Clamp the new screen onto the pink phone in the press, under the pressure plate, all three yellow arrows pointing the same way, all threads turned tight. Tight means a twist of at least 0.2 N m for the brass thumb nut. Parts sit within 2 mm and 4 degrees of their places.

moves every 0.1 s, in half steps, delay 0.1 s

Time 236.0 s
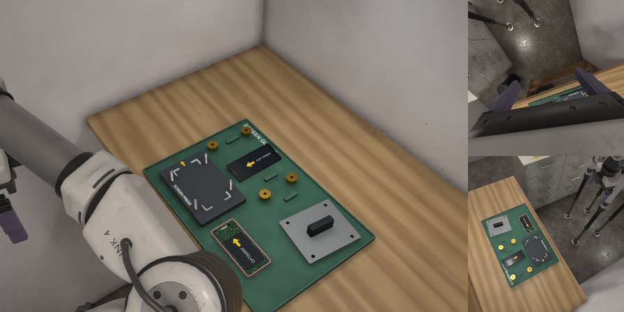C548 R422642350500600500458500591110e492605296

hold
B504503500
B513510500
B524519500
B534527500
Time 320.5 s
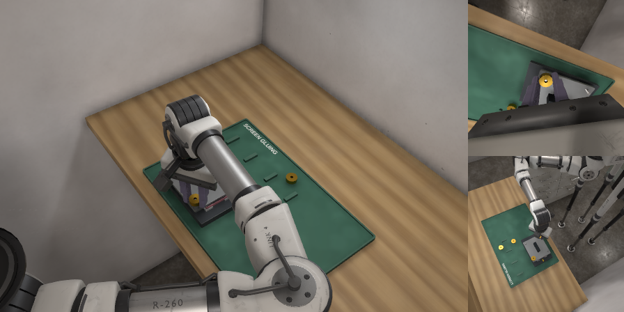C548 R482697397500600501409499542024e520641314

R500500500500612500500
R500500500500612500500
R500500500500612500500
R499500501500612500500
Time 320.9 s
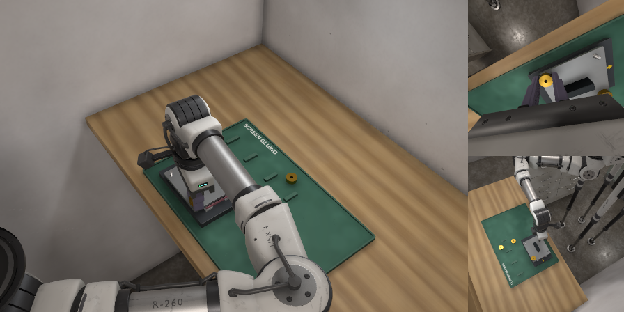C548 R482697397500600501469499595024e520640314

R499500501500612500500
R499500501500612500500
R499500501500612500500
R499500501500612500500e501502499
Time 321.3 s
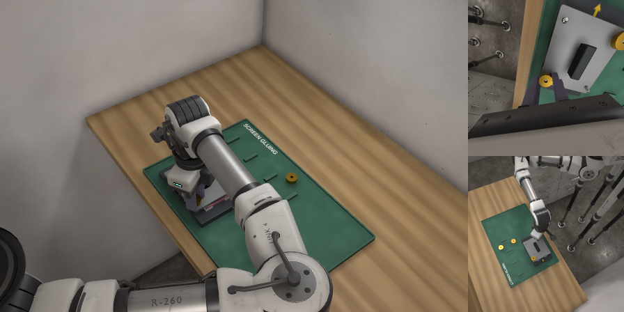C548 R482697396500600501550500587024e520638314

R500500503500612500500
R500500503500612500500
R500500503500612500500
R500500503501612499500
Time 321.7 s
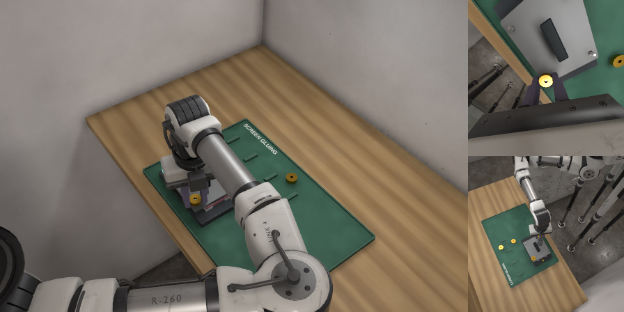C548 R482697396500600500598500522024e520638314

R500500503501612499500
R500500503501612499500
R500500503500612500500
R501500501500612500500
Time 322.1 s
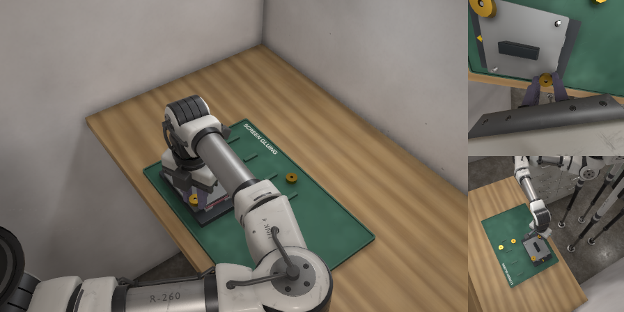C548 R482697396500600500582501442024e520636314

R501500501501612499500e500498497
R501500501501612499500
R501500501500612500500
R501500501500610500500
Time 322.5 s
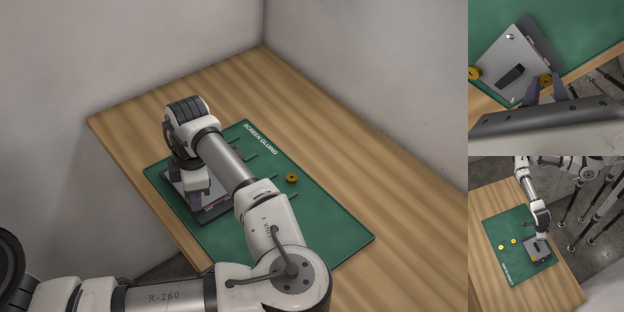C548 R482698396499600501513501401024e520635314

R501500501500602500500
R501500501500588500510
R501500501500556500507
R501500501500524500500
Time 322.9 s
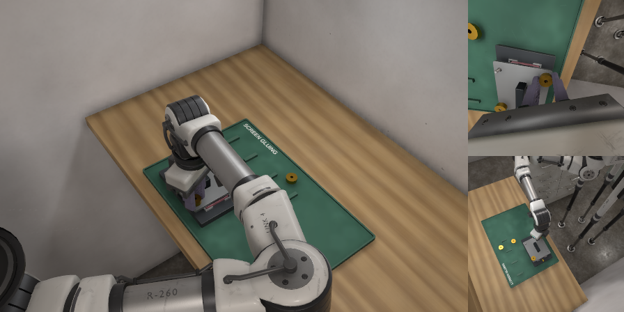C548 R482698397499600501446500416024e520632314

hold
hold
hold
hold
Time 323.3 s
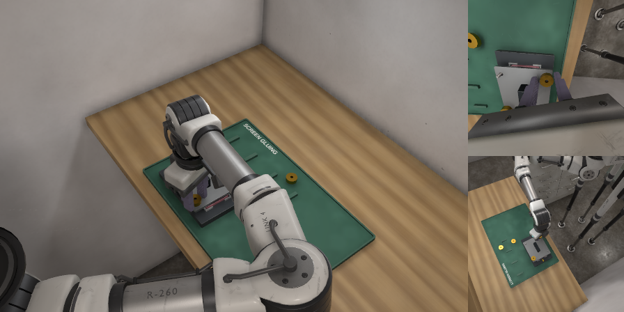C548 R482698397499600501442500419031e520632314

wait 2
R500500500500464500500
R500500500500424500500
R500500500500402500500
R500500500500394500500e501516501
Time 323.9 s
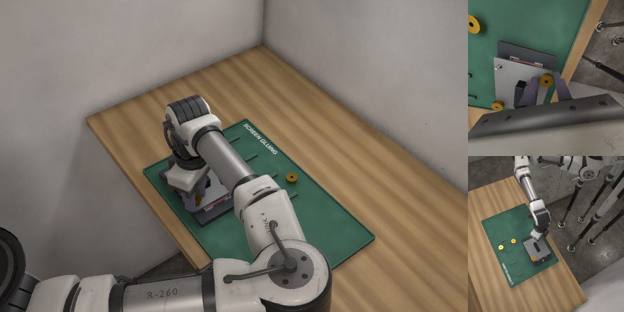C548 R482698397499600501466500406031e520632314

R500500500500390500500
R500500500501388499500
R500500500501388499500
R500500500500388500500
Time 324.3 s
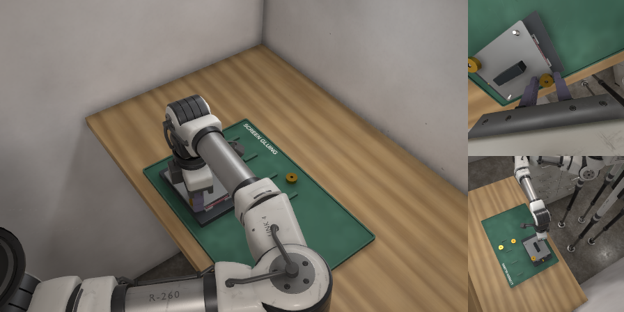C548 R482698397500600501544501410031e520635314

R500500500500388500500e501516499
R500500500500388500500
R500500500500388500500
R500500500500388500500
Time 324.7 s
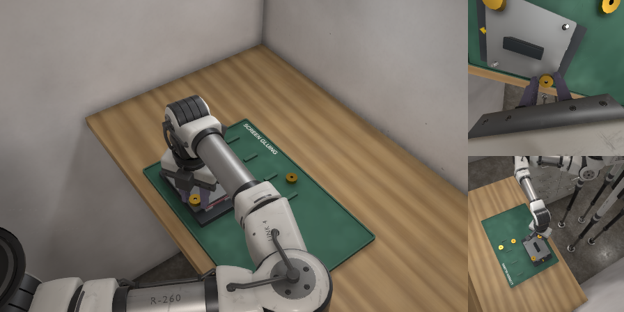C548 R482698397500600501596501472031e520637314

R500500500500388500500
R500500500500388500500
R500500500500388500500
R500500500500388500500e501514499
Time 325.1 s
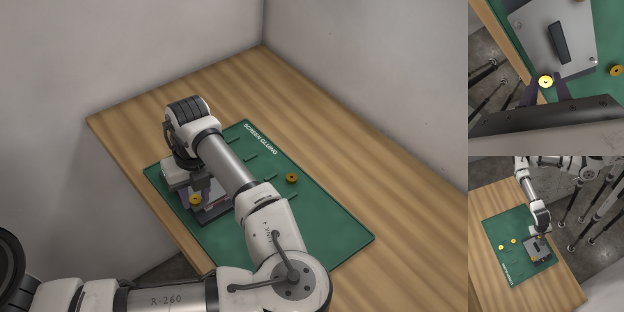C548 R482698397500600501585500552031e520638314

R500500500500388500500
R500500500500388500500
R500502500500388500500
R500500500500388500500
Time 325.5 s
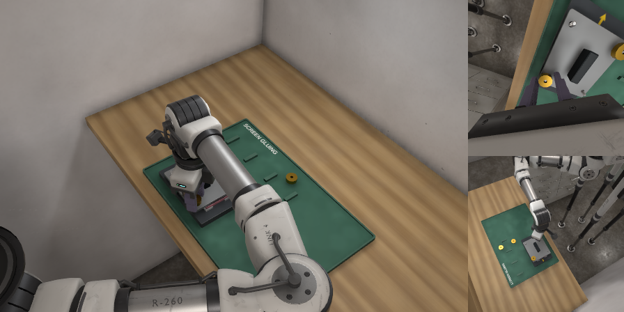C548 R482697397500600501519499598031e520639314

R500500500500388500500e499508504
R500500500500388500500
R500500500500388500500
R500500500500390500500
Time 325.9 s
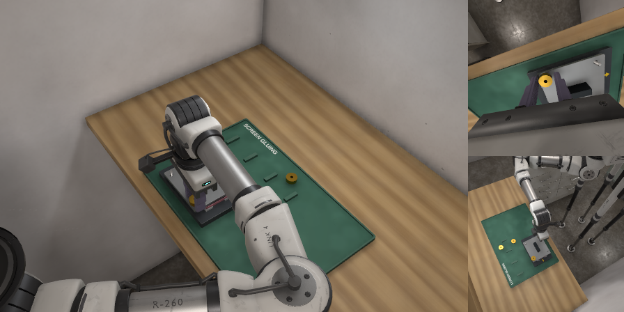C548 R482698397499600501440499580031e520641314

R499500499500398500500
R500500500500412500487e499506504
R500500500500446500500
R500500500500478500500
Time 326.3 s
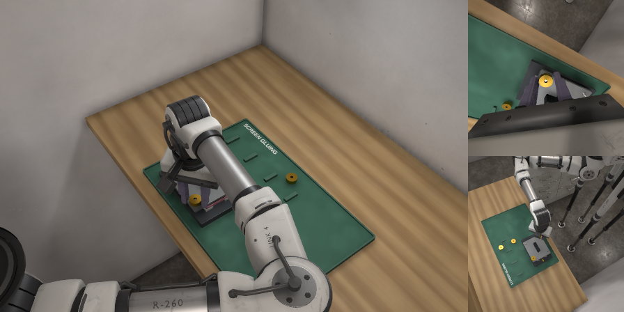C548 R482698397499600501402499517031e520641314

hold
hold
hold
hold
R500500500499536499500
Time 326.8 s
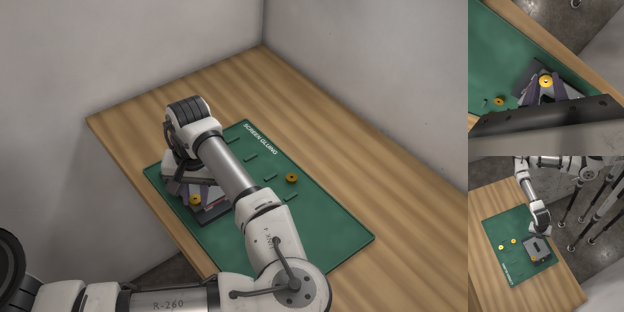C548 R482698397499600501400499508024e520642314

R500500500499576499500
R500500500500598500500
R500500500500606500500e500502500
R500500500500610500500
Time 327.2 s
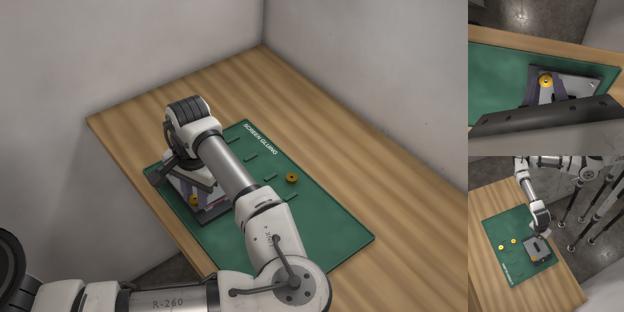C548 R482698397499600501420499560024e520641314

R500500500500612500500
R500500500500612500500
R499500501500612500500
R499500501500612500500
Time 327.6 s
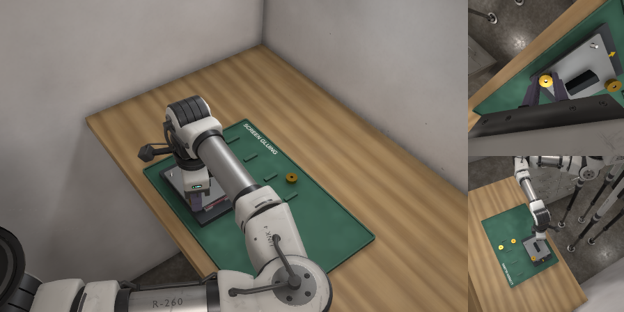C548 R482698397499600501490499599024e520640314

R499500501500612500500
R499500501500612500500e500498500
R499500501500612500500
R499500501500612500500
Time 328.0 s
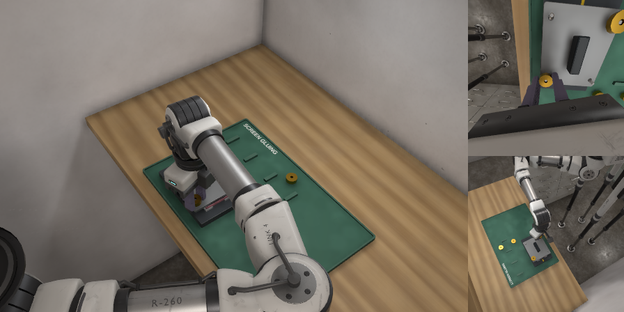C548 R482698396499600501567500575024e520639314

R500500503500612500500
R500500503500612500500
R500500503500612500500e499496504
R500500503500612500500
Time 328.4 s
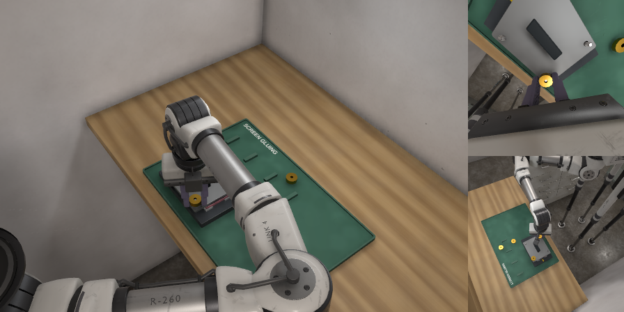C548 R482698396499600501600501501024e520637314

R500500503500612500500
R500500503500612500500
R501500501500612500500e500498500
R501500501500612500500
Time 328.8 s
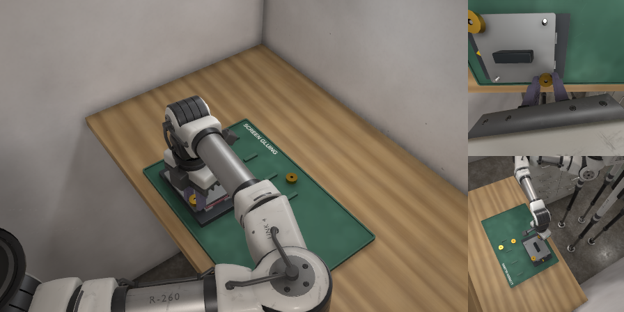C548 R482698396499600501568501427024e520635314

R501500501500612500500
R501500501500612500500
R501500501499612499500
R501500501499604499500
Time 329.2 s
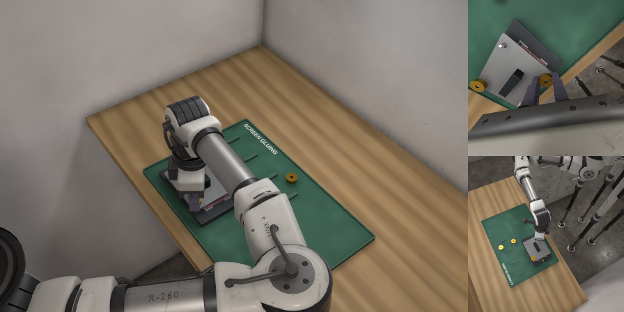C548 R482698397499600501492501400024e520634314

R501500501500588500510e499494501
R501500501500554500507
R501500501500522500500
R501500501500506500500
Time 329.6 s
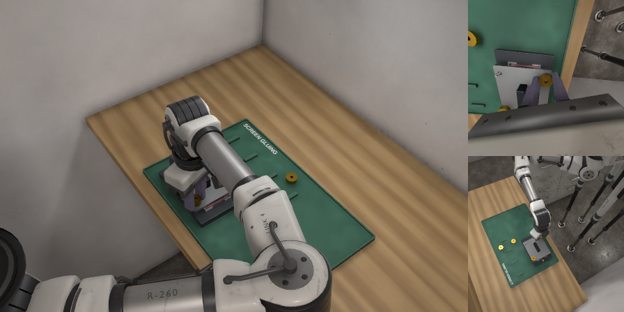C548 R482698397499600501442500418031e520632314

hold
hold
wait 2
R500500500500464500500
R500500500500426500500
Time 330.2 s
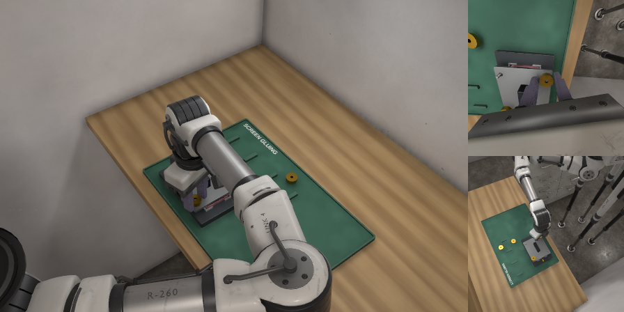C548 R482698397499600501444500417031e520632314

R500500500500402500500
R500500500500392500500e503514497
R500498500500390500500
R500500500500390500500
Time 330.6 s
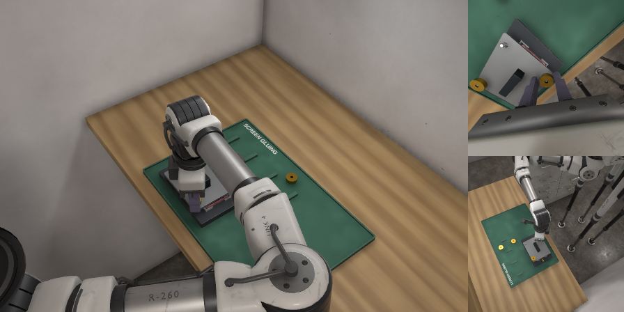C548 R482698397499600501514501401031e520634314

R500500500500388500500
R500500500500388500500
R500500500500388500500
R500500500500388500500e501512499
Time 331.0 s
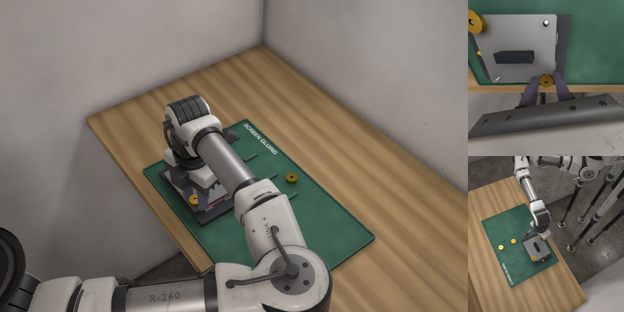C548 R482698397500600500582501443031e520635314

R500500500501388501500
R500500500500388500500
R500500500500388500500
R500500500500388500500
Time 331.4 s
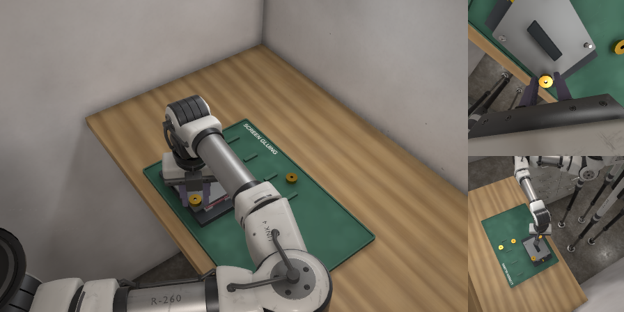C548 R482698397500600500597500523031e520637314

R500500500500388500500
R500500500500388500500e501512499
R500500500500388500500
R500500500500388500500
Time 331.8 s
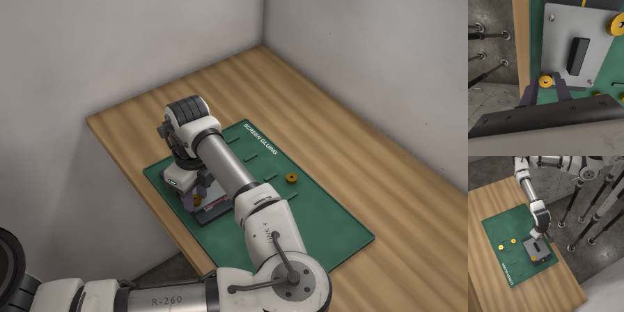C548 R482698397500600501549500587031e520639314

R500500500500388500500
R500500500500388500500
R500500500499388501500e501512499
R499500499499388501500
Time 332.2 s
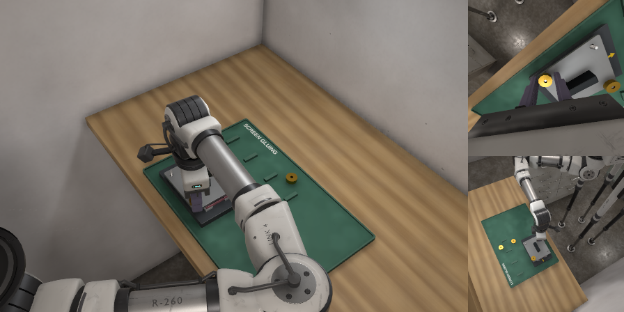C548 R482698397500600501468499595031e520639314

R500502500500388500500
R500500500500390500500
R500500500500398500500
R500500500500412500480
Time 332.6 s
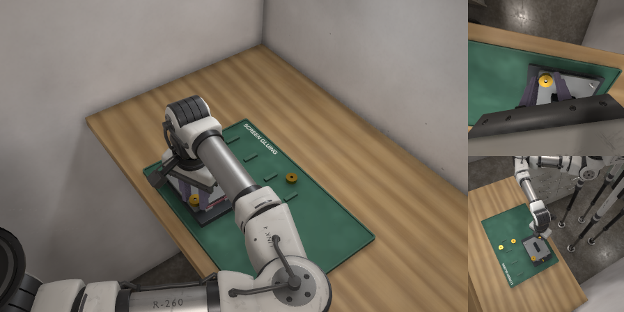C548 R482698397499600500409499541031e520641314

R500500500500446500500
R500500500500478500500
hold
hold
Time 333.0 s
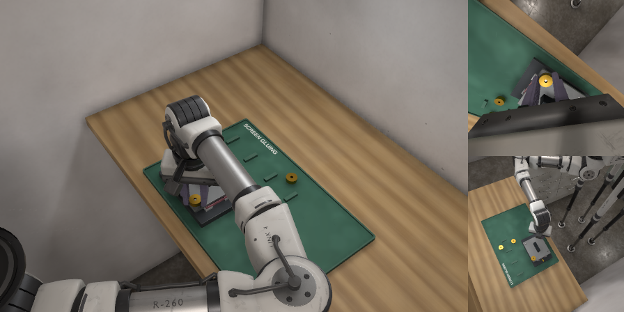C548 R482698397500600501400500508024e520641314

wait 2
R500500500500530500500
R500500500500562500500
R500500500500586500500e500502500
R500500500500602500500
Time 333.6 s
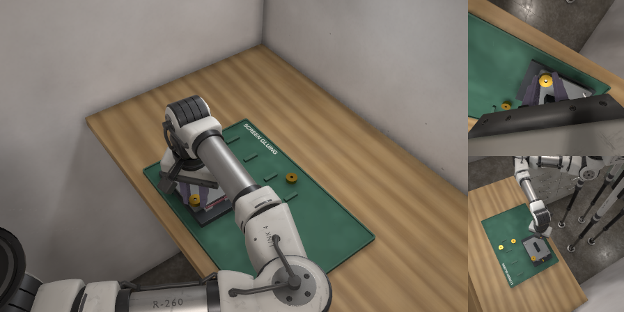C548 R482698397500600501405499530024e520641314

R500500500500610500500
R500500500500612500500
R500500500500612500500
R500500500500612500500e500502500
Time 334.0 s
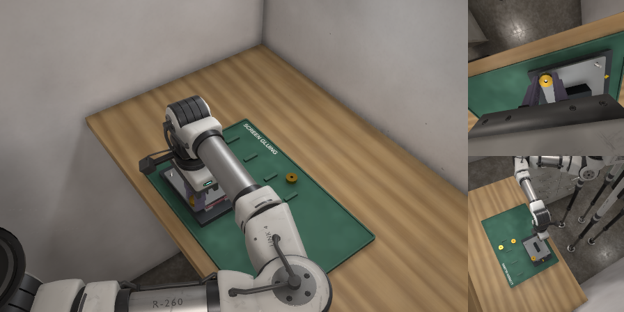C548 R482698397499600501454499589024e520640314

R499500501500612500500
R499500501500612500500
R499500501500612500500
R499500501500612500500
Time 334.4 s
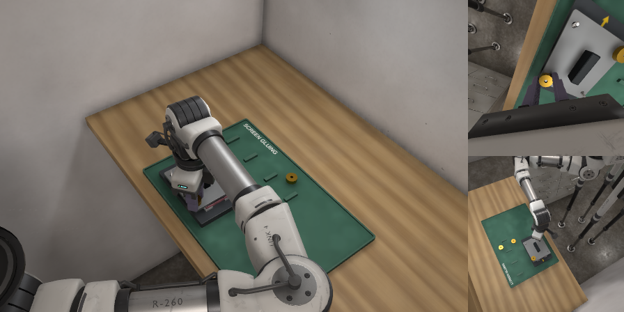C548 R482698396500600501535499594024e520640314

R499500501500612500500
R500500503500612500500
R500500503500612500500
R500500503500612500500e499498504
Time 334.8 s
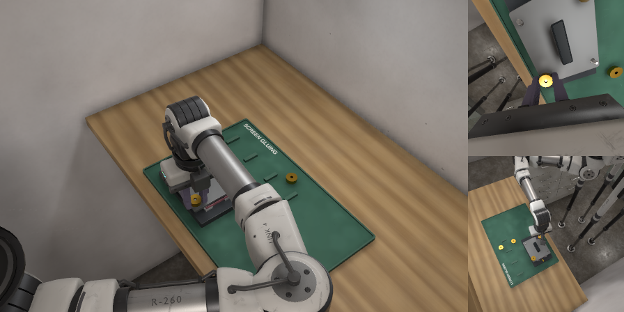C548 R482698396500600501593500537024e520638314

R500500503500612500500
R500500503500608500500
R500500503500594500500
R501500501500580500500
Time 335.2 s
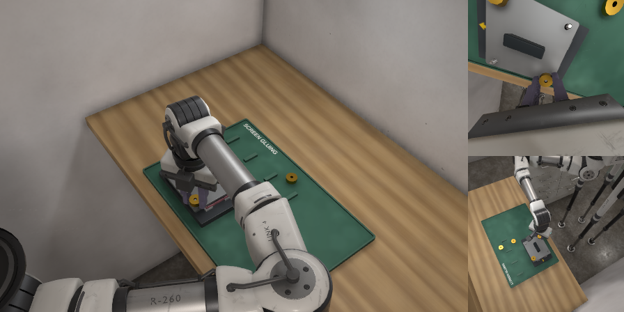C548 R482698396499600500590501457024e520637314

R501500501500572500500
R501500501501570499500e500500500
R501500501501568499500
R501500501500568500500
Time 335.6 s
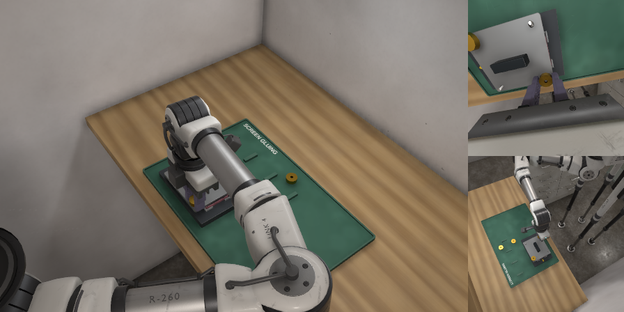C548 R482698396499600501554501416024e520636314

R501500501500570500500
R501500501500566500500
R501500501500550500500
R500500500500490500500
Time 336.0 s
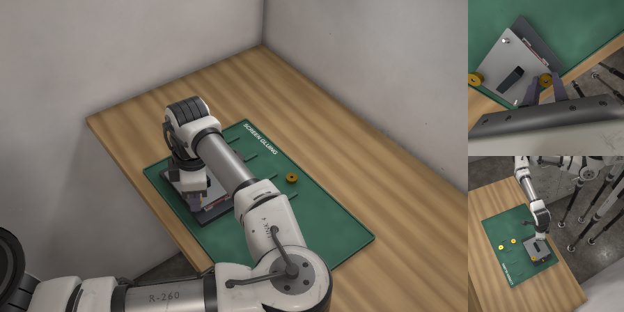C548 R482698397499600501508501400025e520635314

hold
hold
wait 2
R500500500500500500510
R500500500500500500508
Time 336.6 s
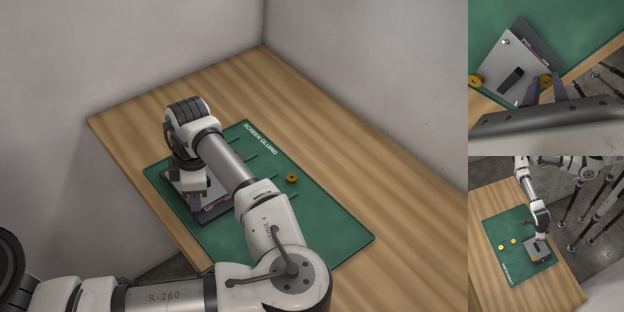C548 R482698397499600501512501401024e520634314

hold
hold
R500498500
R500488500
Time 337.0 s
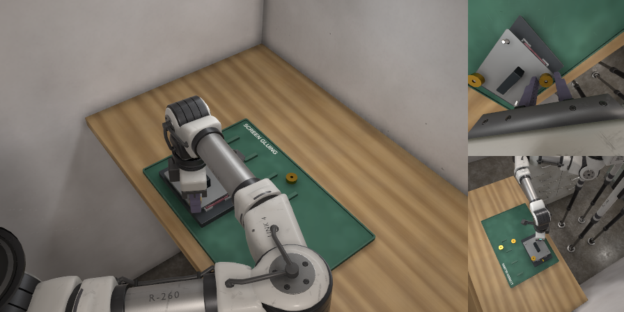C548 R482698397499600501512501401032e520634314

R500478500500498500503
R504470501500488500500
R513466504500474500500
R526476508500450500500
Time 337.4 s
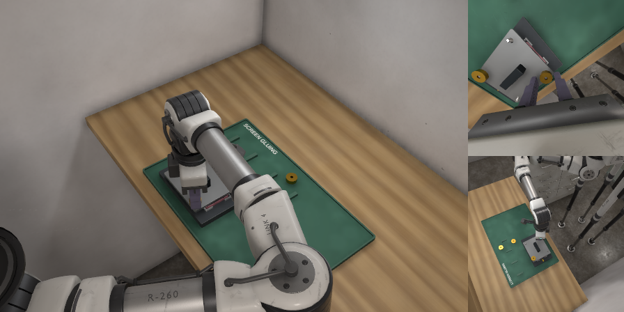C548 R482694397499600501515501401032e520632314

R537492510500428500500
R541500512500414500500
R544502512500410500500e503522497
R547500512500408500500
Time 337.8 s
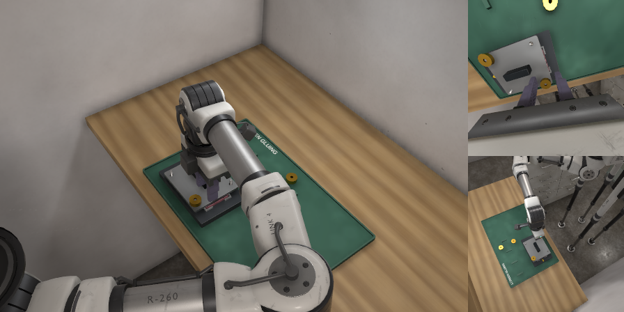C548 R489691399499600501560501420035e520633313

R546502513500408500500
R546500513501408499500
R546500513501408499500
R546500513500406500500
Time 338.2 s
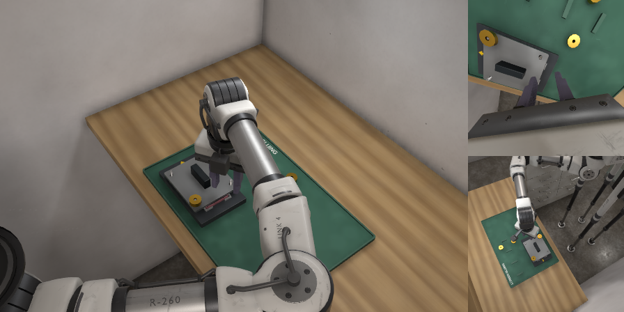C548 R499691402499600501597501475035e520636313

R544502512500406500500
R544502512500408500500
R546502513500408500500
R543506513500412500500e500514506
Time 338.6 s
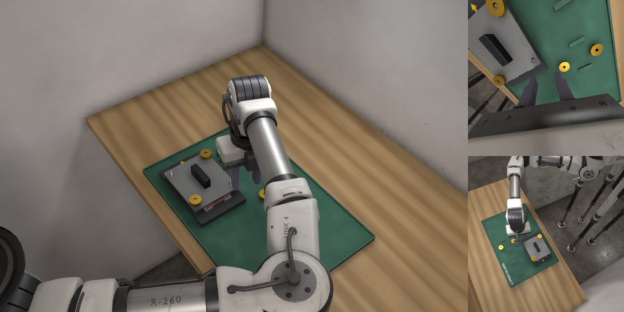C548 R509691404499600501590500543035e520637314

R540516510501418499500
R530532506501438499500
R518544504500462500500
R509538503500482500500
